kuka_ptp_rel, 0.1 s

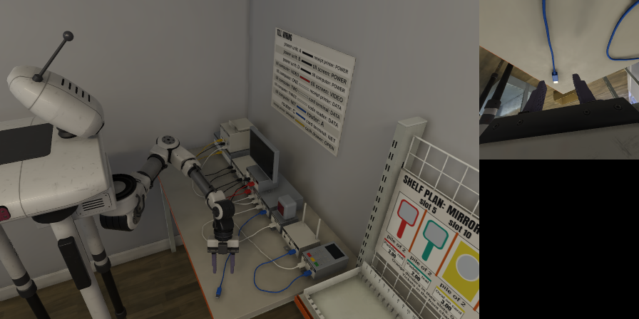R joints -58 96 106 135 -101 -56 45, 532 -127 869, -17 -39 -91, 91 -41 0, 52. Torso joints 661. Base. Camera 280 -862 1850, 33 77 -55, 92 -39 0

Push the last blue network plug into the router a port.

PTP_REL {A1 1.24, A2 -0.50, A3 0.40, A4 -0.15, A5 0.18, A6 -0.50, A7 1.15}
